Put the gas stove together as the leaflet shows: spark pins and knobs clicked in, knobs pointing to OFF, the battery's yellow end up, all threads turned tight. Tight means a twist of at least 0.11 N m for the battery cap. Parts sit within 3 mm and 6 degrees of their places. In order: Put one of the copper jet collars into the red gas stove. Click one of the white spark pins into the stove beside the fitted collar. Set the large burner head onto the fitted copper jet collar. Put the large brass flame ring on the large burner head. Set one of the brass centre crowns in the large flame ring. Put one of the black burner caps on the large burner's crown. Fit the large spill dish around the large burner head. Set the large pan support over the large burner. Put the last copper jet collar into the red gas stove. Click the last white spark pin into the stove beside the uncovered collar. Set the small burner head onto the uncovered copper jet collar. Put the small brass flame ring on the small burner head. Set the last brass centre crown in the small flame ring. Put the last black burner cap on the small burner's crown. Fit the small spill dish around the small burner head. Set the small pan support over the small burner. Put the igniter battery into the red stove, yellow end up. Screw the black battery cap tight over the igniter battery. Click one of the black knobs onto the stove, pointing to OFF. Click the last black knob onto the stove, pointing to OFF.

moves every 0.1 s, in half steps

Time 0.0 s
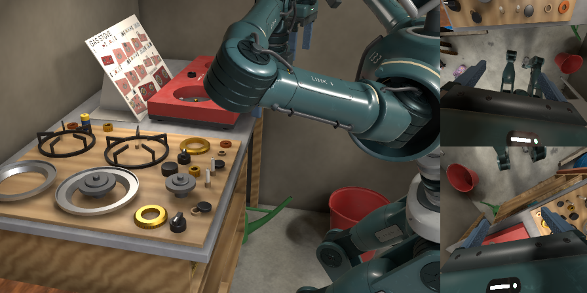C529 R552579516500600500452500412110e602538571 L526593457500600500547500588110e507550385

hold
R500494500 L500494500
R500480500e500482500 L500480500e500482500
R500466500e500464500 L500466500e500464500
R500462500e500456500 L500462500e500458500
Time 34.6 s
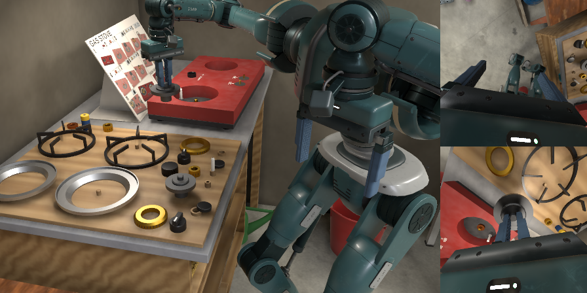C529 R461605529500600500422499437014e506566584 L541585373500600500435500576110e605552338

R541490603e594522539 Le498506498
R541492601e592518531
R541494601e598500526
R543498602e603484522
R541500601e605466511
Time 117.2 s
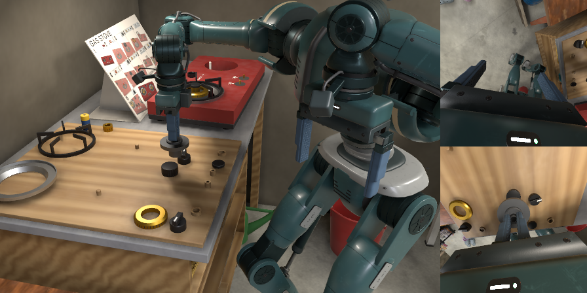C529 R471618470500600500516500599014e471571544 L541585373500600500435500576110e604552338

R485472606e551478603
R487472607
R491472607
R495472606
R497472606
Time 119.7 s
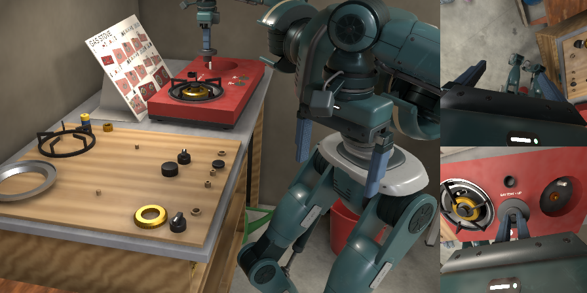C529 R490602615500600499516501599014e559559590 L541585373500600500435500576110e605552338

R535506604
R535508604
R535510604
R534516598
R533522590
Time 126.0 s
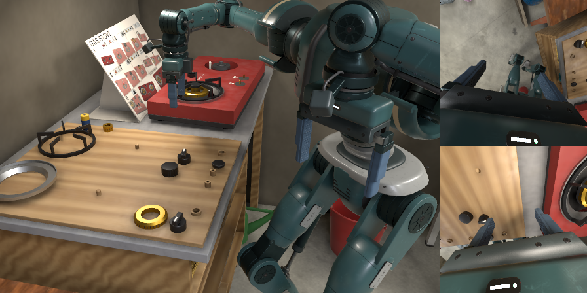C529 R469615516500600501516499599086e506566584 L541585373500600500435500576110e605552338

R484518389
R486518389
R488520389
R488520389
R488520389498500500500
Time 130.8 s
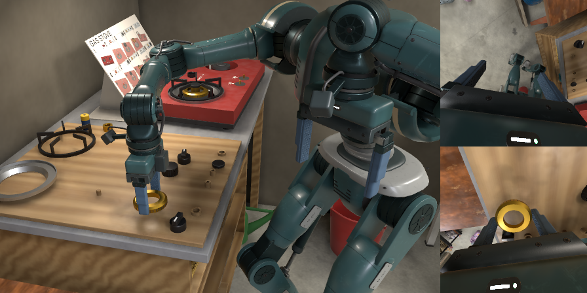C529 R461634430500600500516500599073e467581502 L541585373500600500435500576110e604552338

R501444593
R503464607
R504476613
R504478613
R506480612
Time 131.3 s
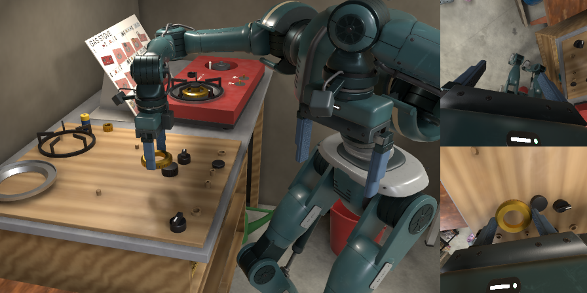C529 R462625458500600499516501599073e467576530 L541585373500600501435500576110e604552338

R507480614e530478611
R507480614
R509480614
R511482614
R513480613
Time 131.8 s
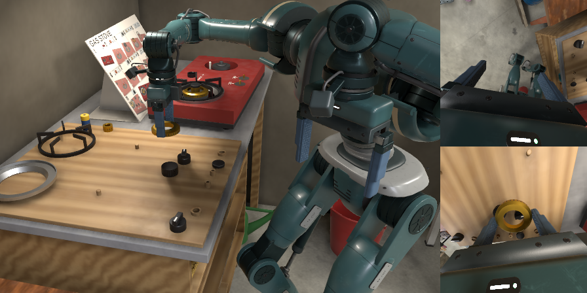C529 R464620485500600499516500599073e478572558 L541585373500600501435500576110e604552338

R513480613
R513480613
R515480613
R517480613
R517482613
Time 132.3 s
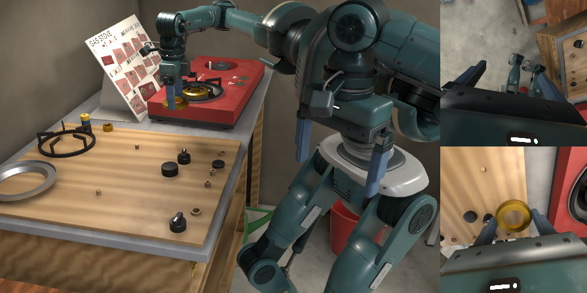C529 R469615518500600499516501599073e503567581 L541585373500600500435500576110e604552338

R516484611502500502500
R519486612
R521488612
R521492612e603494522
R521494612
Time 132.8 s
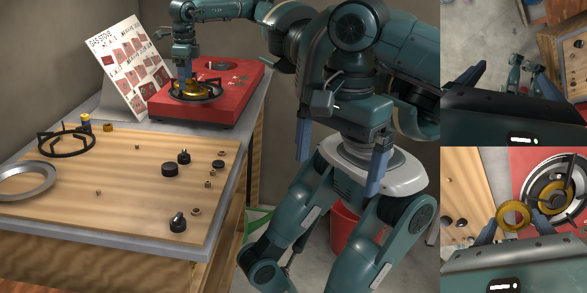C529 R474612548500600500516500599073e532563592 L541584373500600500435500576110e604552338

R521496614
R523498614
R524498612e570500497
R526498611e560506494
R526498611
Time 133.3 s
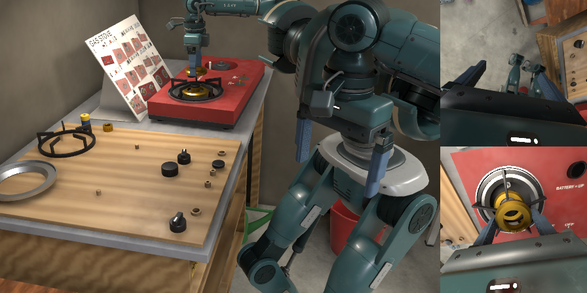C529 R480611575500600500516500599073e553563592 L541585373500600500435500576110e605552338

R526500611
R528500611
R528500611e523500494
R528502611e516504497
R530502611e508504499
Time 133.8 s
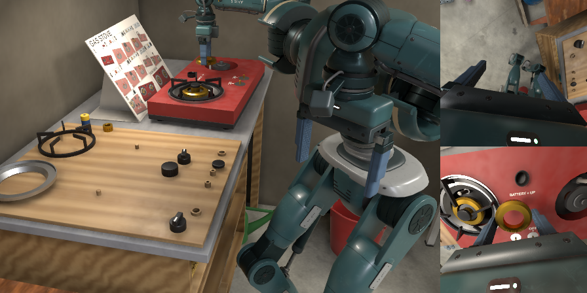C529 R488612607500600499516501599073e561563590 L541584373500600500435500576110e604552338

R532504610
R532508610
R530506611
R530510609e471504507
R532516606e463508508
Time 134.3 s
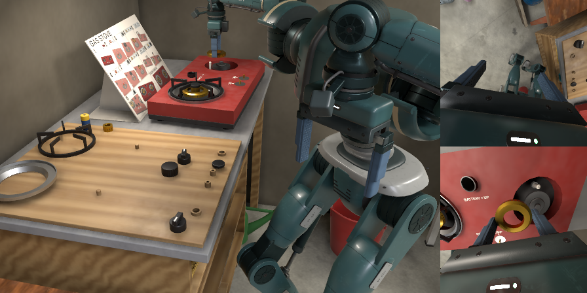C529 R498614636500600499516501599073e558563591 L541585373500600500435500576110e605552338

R530522596e457514509
R519530568e464514506
R508534535
R500522512
hold
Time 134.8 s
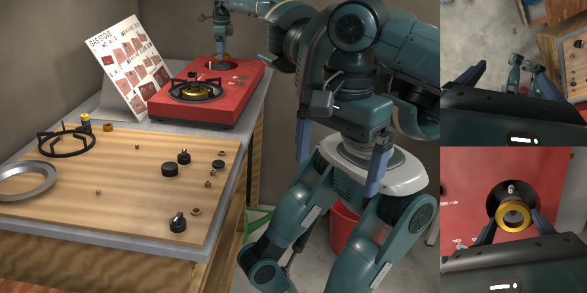C529 R502621648500600500516500599073e551566592 L541585373500600500435500576110e605552338

R498500498
hold
R500502500
R500510500
R498520498
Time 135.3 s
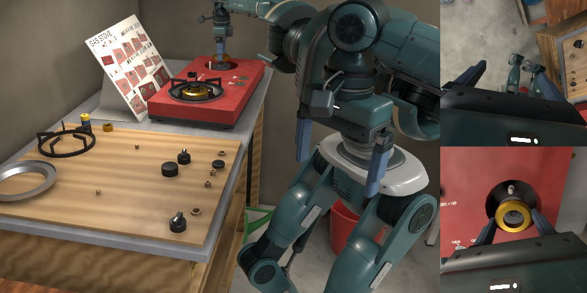C529 R502623648500600500516500599073e551567592 L541585373500600500435500576110e605552338

R498524498
R500522500
R500518500
R500514500
R500512500
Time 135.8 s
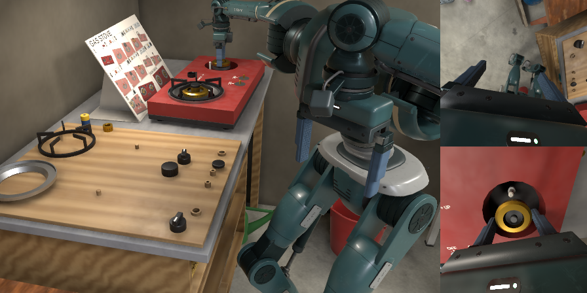C529 R501628648500600500516500599073e550569592 L541585373500600500435500576110e605552338

R502508500
R500504500
hold
hold
R500502500502500500510
hold
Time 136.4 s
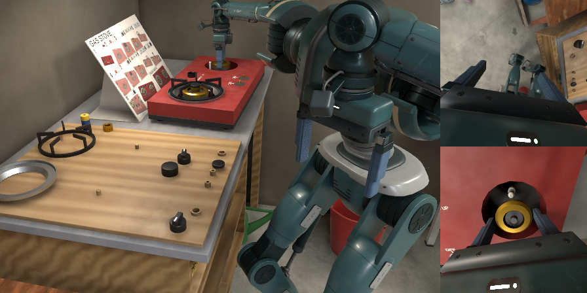C529 R501629648500600500516500599083e551569592 L541585373500600500435500576110e605552338

R500500500500500500500
R500500500
R500488498
R499466496
R496450476500498500500
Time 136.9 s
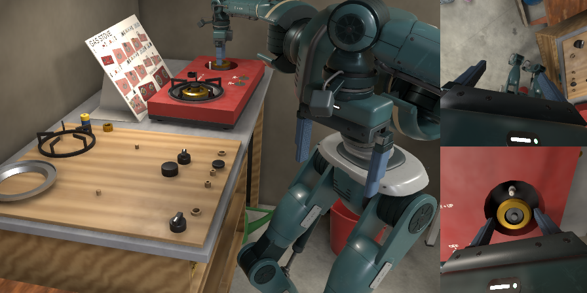C529 R501624648500600500516500599083e551568592 L541585373500600500435500576110e605552338

R490446441500494500500e543484493
R486452413500490500460
R483464399500488500460
R480474392498484498462
R478480390498482500500
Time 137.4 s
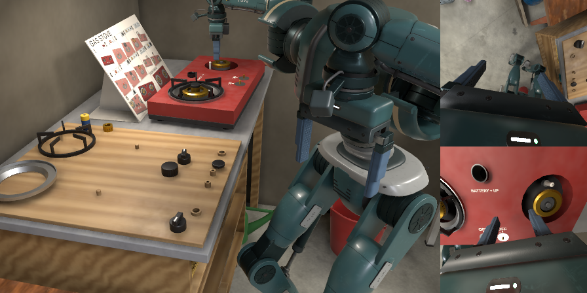C529 R497614624500600501504499600057e563563590 L541585373500600500435500576110e605552338

R474484391498482500500e517500495
R470486391498480500500e502506500
R462490393498478500500
R458494393498478500500
R454496396498478498500
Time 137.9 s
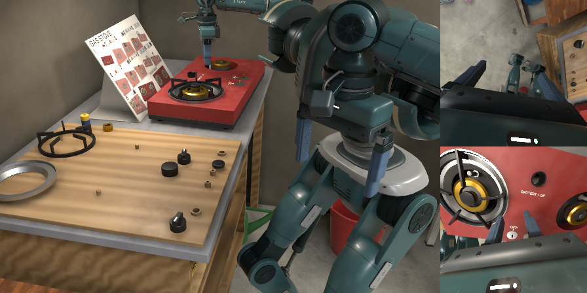C529 R489611598500600501488499599042e563563590 L541585373500600500435500576110e605552338

R449498397498476498500e451502512
R443500402498476500500e439506512
R440500405498476500500e425506510
R434500409500476500500e416500508
R429502412500476500500e403502502
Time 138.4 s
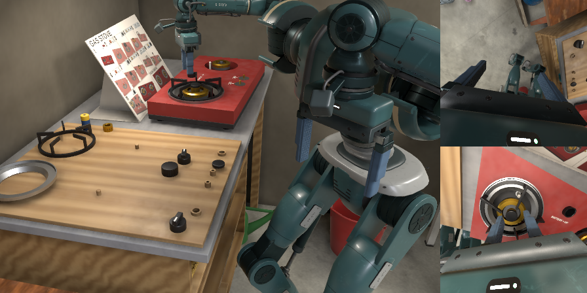C529 R474610573500600500466500594042e545563592 L541584373500600500435500576110e604552338

R424502417498476500500e396508495
R420504422498474500500
R417508427500476500500
R414512431500476500500
R410516436498476502500
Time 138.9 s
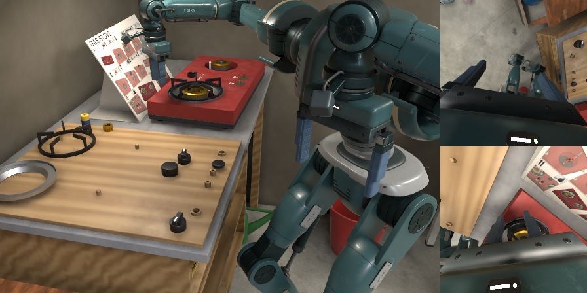C529 R450612550501600500444500583042e517565588 L541585373500600500435500576110e605552338

R407522442498478502500
R404526449500480502500
R403530451500480500500
R404536457500480500500
R403540463500482502500
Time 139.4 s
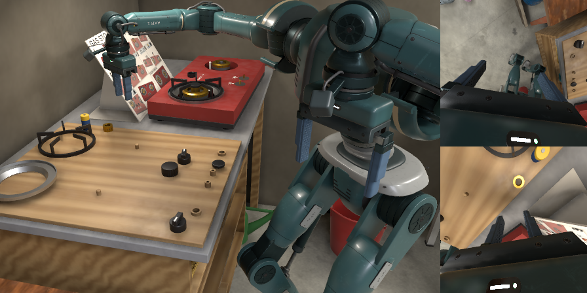C529 R424620537501600500430501571042e492569574 L541585373500600500435500576110e605552338

R408550469500484502500
R419564473500486502500
R442566483500488502500e463516449
R471558495500492502500
R490538502
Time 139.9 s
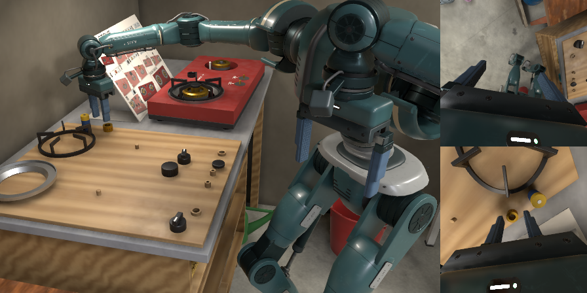C529 R409635532501600500423501563042e479574558 L541585373500600500435500576110e605552338

R500518502
hold
hold
hold
R509506505
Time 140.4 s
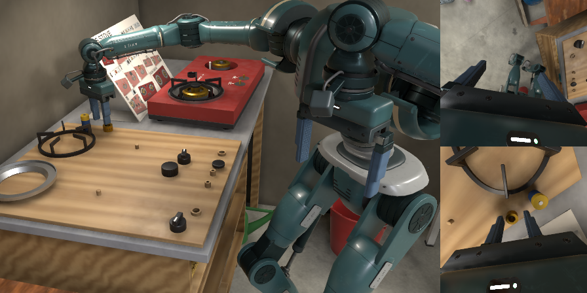C529 R409636532500600500423500563042e479575558 L541585373500600500435500576110e605552338

R518512509
R518518509
R511522506
R505522503
R502518502
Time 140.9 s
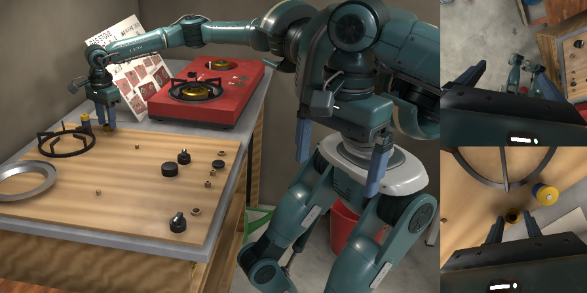C529 R412641534500600500423500563042e481576561 L541585373500600500435500576110e605552338

hold
hold
R500500500500498500460
R500500500500498500460
R500500500500500500461
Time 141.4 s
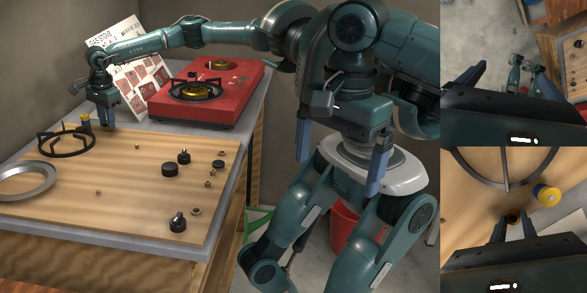C529 R412642534500600500422500563028e481576561 L541585373500600500435500576110e605552338

hold
hold
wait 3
R509480503
R519460507
R543442515
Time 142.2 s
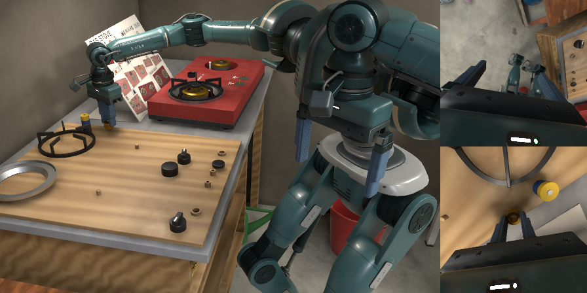C529 R414640534500600500422500563027e483575564 L541585373500600500435500576110e605552338

R566436521500500500500
R580434527
R584436531
R587440534
R587444538
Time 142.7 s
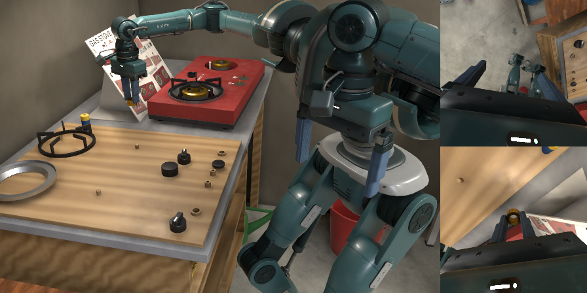C529 R434622542499600500422499563027e499568579 L541585373500600500435500576110e605552338

R586448545
R587452548e586486543
R586458555e589494536
R585466559
R584476567
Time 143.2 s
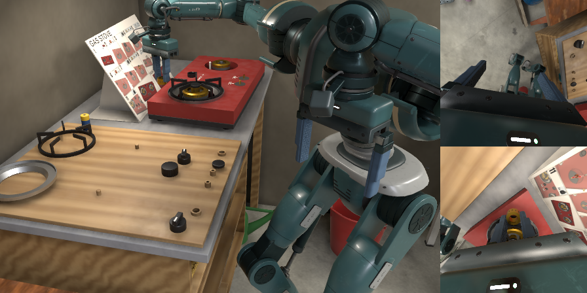C529 R457610555500600500422500563027e523564590 L541585373500600500435500576110e604552338

R581484572
R575492577
R572498581e596498502
R567500586e591502497
R563500589e584502492
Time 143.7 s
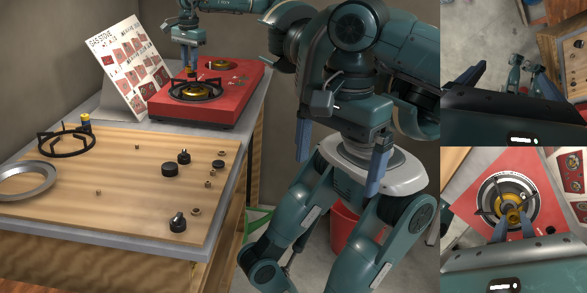C529 R475608573500600500422500563027e549562592 L541584373500600500435500576110e605552338

R558498592e573504490
R552500595e555502489
R545500598e545504491
R541500601502500500500
R537502603
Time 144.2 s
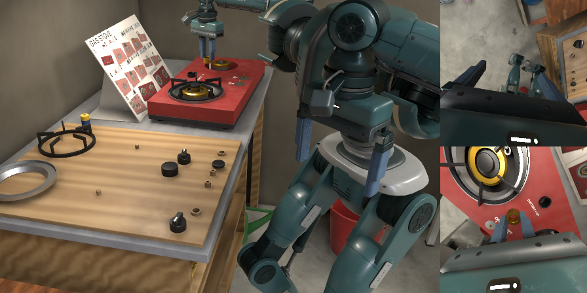C529 R489608598500600499422500563027e564563589 L541584373500600500435500576110e605551338

R533504604
R529504605e496502501
R525506605e483502505
R522508606e475500506
R518512607e459502511
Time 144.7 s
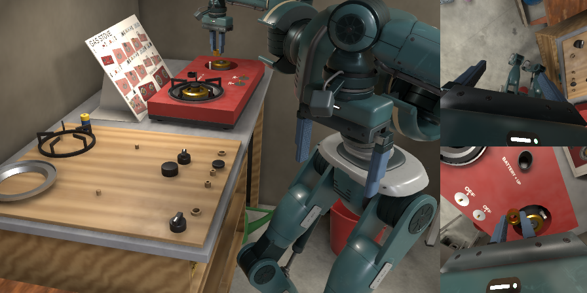C529 R498610629500600499422500563027e562563590 L541584373500600500435500576110e604552338

R515520603
R511524593
R508530563
R501532532
R498522512
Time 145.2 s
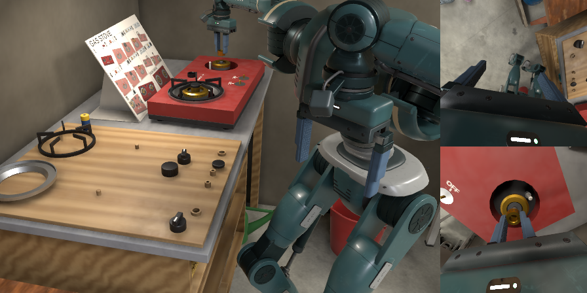C529 R502617648500600500422500563027e551565592 L541585373500600500435500576110e605552338

hold
hold
hold
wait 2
R502500498
hold
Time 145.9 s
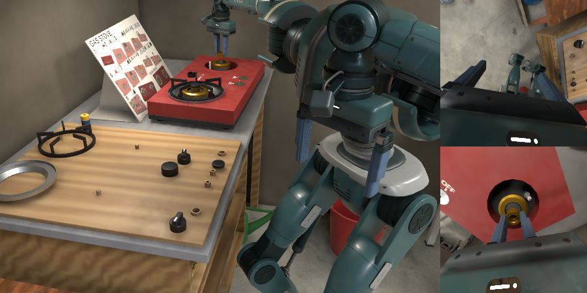C529 R502618648500600500422500563027e551565592 L541585373500600500435500576110e605552338

hold
hold
R498508500
R498516500
R500520502
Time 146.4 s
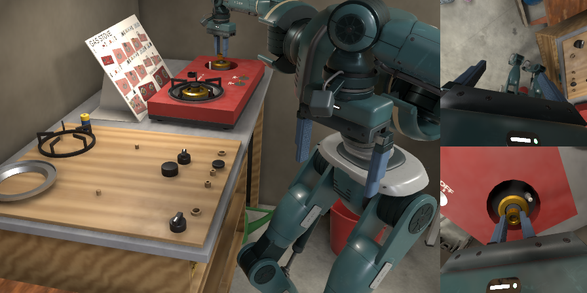C529 R501620648500600500422500563027e551566592 L541585373500600500435500576110e605552338

R500518502
R500516500
R500514500
R500512500
R500510500
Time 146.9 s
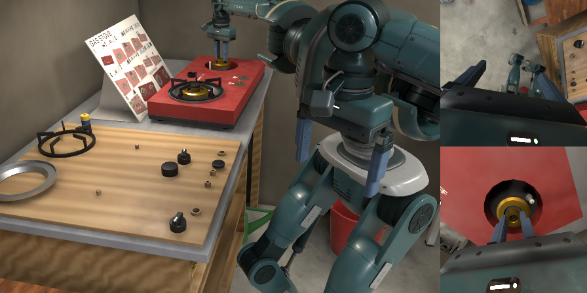C529 R502624649500600500422500563027e551567592 L541585373500600500435500576110e605552338

R500508500
R500508500
hold
hold
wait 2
R500500500500500500512
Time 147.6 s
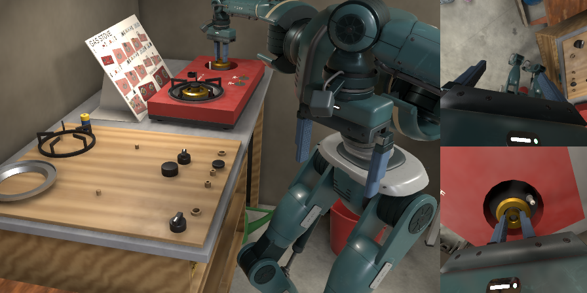C529 R502626649500600500422500563027e551568592 L541585373500600500435500576110e605552338

hold
hold
hold
R500490498
R499470494
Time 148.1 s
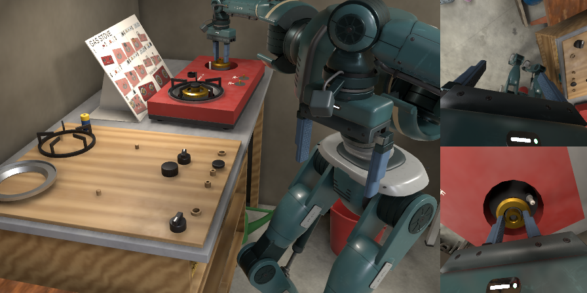C529 R501625648500600500422500563039e551568592 L541585373500600500435500576110e605552338

R491456473e520490497
R480456438
R471464412502502500507
R467474398
R466482392500502498500
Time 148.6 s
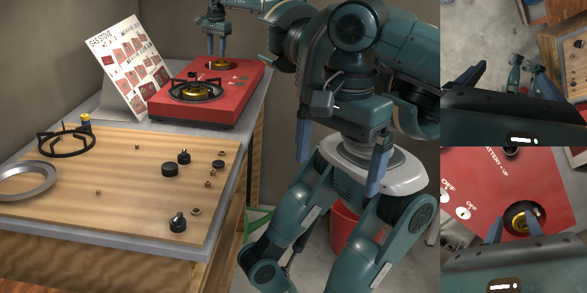C529 R496615632500600502423499563046e559564591 L541585373500600500435500576110e605552338

R466488390500502498500e517496495
R468490390e506502499
R470490391502502498500
R472494389
R474498389500502498500e480498503
